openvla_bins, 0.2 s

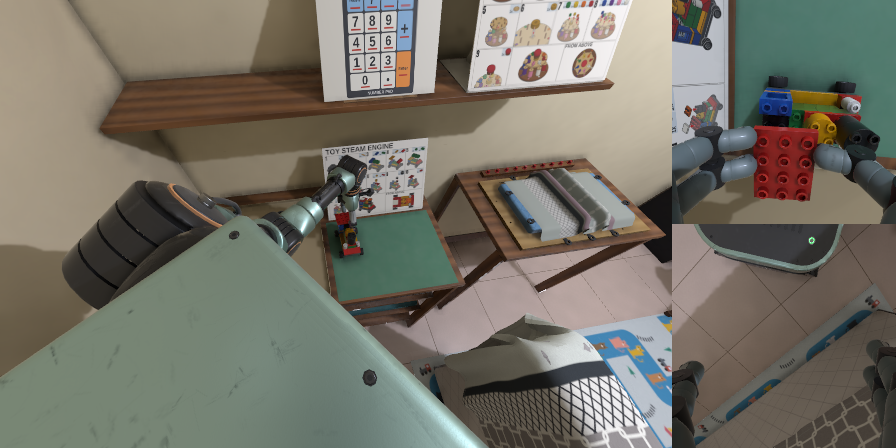R 274 777 678, 0 56 83, 49 -72 49, 126, tips 0 -75 146, 12 74 147, -12 74 147. L 47 -25 920, 0 56 83, 21 81 -55, 40, tips 0 30 130, 12 -27 131, -12 -27 131. Base. Head 44 56. Camera 1685, 0 -56 -83

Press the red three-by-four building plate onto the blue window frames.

129 128 128 128 128 128 255 128 128 128 128 128 128 128 128 128 129 128 128 128 128 128 52 128 128 128 128 128 128 128 128 128 128 141 121 128 128
